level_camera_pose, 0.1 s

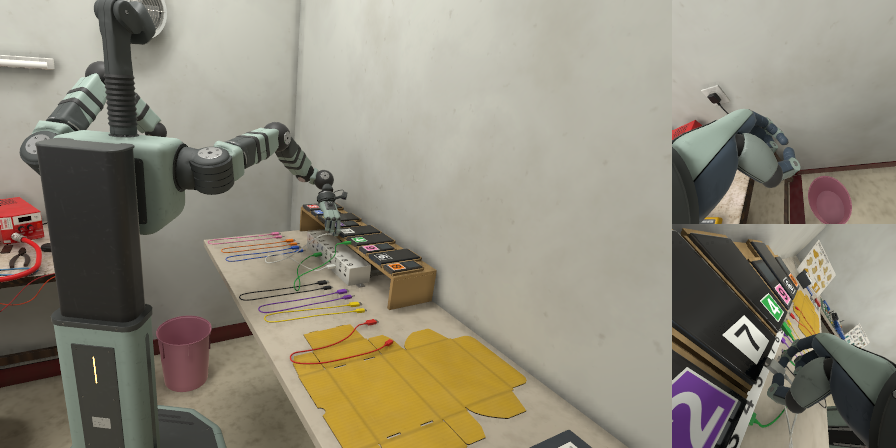R 27 539 1400, -2 99 -10, 33 -9 -94, 2, tips 14 28 90, 18 47 92, 5 38 53, -8 36 47. L -608 446 1642, 31 87 39, 78 0 -63, 1, tips 15 -30 90, 15 -49 91, 6 -36 62, -8 -34 55. Base. Camera 647, 3 33 94, 100 -8 0
R507635600498599490533491406002t500500500i500500500m500500500r500500500 L348611660531587539578500437001t500500500i500500500m500500500r500500500 B500500500

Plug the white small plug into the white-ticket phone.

R507635600498599490534491406000t503511495i499490494 L348611660531587539578500437000i500501500
